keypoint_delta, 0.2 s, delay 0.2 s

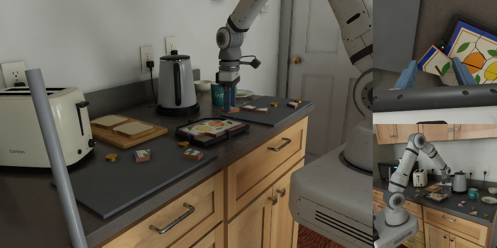R 137 284 1033, 0 100 0, -36 0 -93, 62. Base. Camera 351, -1 32 95, 100 4 0

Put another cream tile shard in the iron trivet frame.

R462510485475501500527501501 B500500500
